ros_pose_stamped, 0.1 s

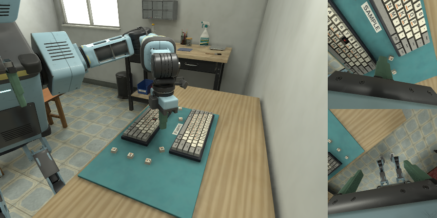R 364 26 263, 0 0 -100, 0 -100 0, 110. L 452 422 85, 0 -1 -100, 94 -35 1, 0. Base. Camera 812 57 441, -61 62 -50, 71 71 2
right_pose: {position: {x: 0.3637, y: 0.0262, z: 0.2632}, orientation: {x: 1.000, y: 0.000, z: 0.000, w: 0.000}}
right_gripper: {position: 0.1100}
left_pose: {position: {x: 0.4517, y: 0.4221, z: 0.0853}, orientation: {x: 0.821, y: 0.571, z: 0.000, w: 0.003}}
left_gripper: {position: 0.0000}
base: {forward: 0.0000, left: 0.0000, turn_left: 0.000}

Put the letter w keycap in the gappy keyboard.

right_pose: {position: {x: 0.3648, y: 0.0255, z: 0.2628}, orientation: {x: 1.000, y: 0.000, z: 0.000, w: 0.000}}
left_pose: {position: {x: 0.4516, y: 0.4221, z: 0.0853}, orientation: {x: 0.820, y: 0.573, z: 0.000, w: 0.001}}
